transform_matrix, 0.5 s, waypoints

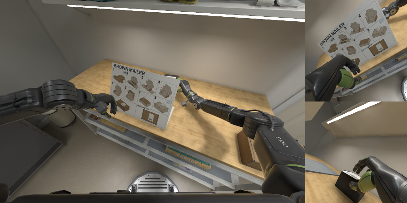R 696 -159 943, 70 51 -50, 51 14 85, 31, tips 15 24 125, 23 70 125, 6 70 125, -10 40 66, -21 39 60. L 374 192 1037, -5 2 -100, -94 34 6, 11, tips 15 -34 125, 23 -60 125, 6 -60 125, -10 -40 66, -22 -39 59. Base. Head 0 48. Camera 102 0 1424, 67 0 -74, 0 -100 0
right matrix: -0.499 0.510 0.701 0.696 0.851 0.136 0.507 -0.159 0.163 0.849 -0.502 0.943; gripper: 0.031; thumb: 0.015 0.024 0.125; index: 0.023 0.070 0.125; middle: 0.006 0.070 0.125; ring: -0.010 0.040 0.066; little: -0.021 0.039 0.060
left matrix: -0.343 -0.938 -0.054 0.374 -0.939 0.343 0.018 0.192 0.002 0.057 -0.998 1.037; gripper: 0.011; thumb: 0.015 -0.034 0.125; index: 0.023 -0.060 0.125; middle: 0.006 -0.060 0.125; ring: -0.010 -0.040 0.066; little: -0.022 -0.039 0.059
base: 0.000 0.000 0.000
head: -0.002 0.837

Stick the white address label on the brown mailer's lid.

right matrix: -0.498 0.484 0.719 0.717 0.851 0.114 0.512 -0.144 0.166 0.867 -0.469 0.939; thumb: 0.015 0.023 0.125; index: 0.024 0.071 0.125; ring: -0.010 0.041 0.066
left matrix: -0.344 -0.937 -0.055 0.374 -0.939 0.343 0.017 0.192 0.003 0.058 -0.998 1.037; little: -0.021 -0.039 0.060
